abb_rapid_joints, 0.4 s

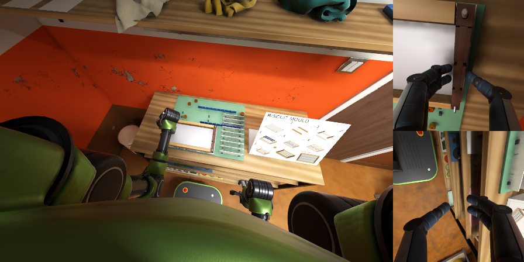R joints 0 -48 140 0 -109 0, 187 -221 878, 38 0 -93, 93 0 38, 31, tips 0 -25 145, 12 24 147, -12 24 147. L joints -1 -1 105 -37 -98 -94, 471 269 861, 9 -6 -99, 1 100 -6, 24, tips 0 21 145, 12 -20 146, -12 -20 147. Torso joints 676. Base. Camera 94 11 1662, 45 8 -89, 18 -98 0
T_ROB_R: MoveAbsJ [0.1,-48.5,139.9,-0.2,-109.2,-0.2], vmax, fine, tool0;
T_ROB_R: g_MoveTo 31.0;
T_ROB_R: Set_thumb [0.0,-24.6,145.2];
T_ROB_R: Set_index [11.5,23.5,146.8];
T_ROB_R: Set_middle [-11.5,23.5,146.8];
T_ROB_L: MoveAbsJ [-1.4,-1.4,105.2,-37.2,-97.6,-94.4], vmax, fine, tool0;
T_ROB_L: g_MoveTo 24.0;
T_ROB_L: Set_thumb [0.0,21.1,144.6];
T_ROB_L: Set_index [11.5,-20.1,146.4];
T_ROB_L: Set_middle [-11.5,-20.0,146.5];
Set_torso [675.8];
Set_base [0.0,0.0,0.0];

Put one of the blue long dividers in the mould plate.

T_ROB_R: g_MoveTo 31.2;
T_ROB_R: Set_thumb [0.0,-24.9,145.2];
T_ROB_R: Set_index [11.5,23.9,146.9];
T_ROB_R: Set_middle [-11.5,23.9,146.9];
T_ROB_L: MoveAbsJ [-2.0,-0.3,110.8,-37.9,-102.6,-98.9], vmax, fine, tool0;
T_ROB_L: g_MoveTo 27.6;
T_ROB_L: Set_thumb [0.0,22.6,144.7];
T_ROB_L: Set_index [11.5,-22.1,146.4];
T_ROB_L: Set_middle [-11.5,-22.0,146.5];
Set_base [-0.1,-0.1,0.0];
